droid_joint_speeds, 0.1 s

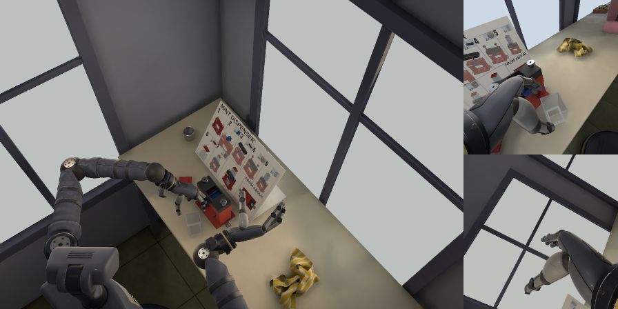R joints 140 51 -105 126 -152 85 7, 544 -203 553, 89 39 23, 40 -92 0, 96, tips 15 -12 123, 21 106 124, 4 106 125, -13 107 122, -28 104 102. L joints 82 52 -80 109 93 -52 28, 505 90 135, -24 -35 -91, -82 57 0, 78, tips 15 0 124, 24 -93 125, 6 -93 125, -9 -40 66, -22 -40 59. Torso joints 663. Base. Camera 68 -523 1686, 40 36 -84, 67 -74 0

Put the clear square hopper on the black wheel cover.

[0.00, 0.00, 0.00, 0.01, 0.00, 0.00, 0.00, 0.00, 0.000, 0.000, 0.000, 0.000, 0.000, 0.000, 0.000, 0.000, 0.000, 0.000, 0.000, 0.000, 0.000, 0.000, 0.000, -0.20, -0.03, -0.11, 0.10, -0.31, 0.20, 0.15, 0.19, 0.000, 0.000, 0.000, 0.000, 0.000, 0.000, 0.000, 0.000, 0.000, 0.000, 0.000, 0.000, 0.000, 0.000, 0.000, 0.001, 0.000, 0.000, 0.00]
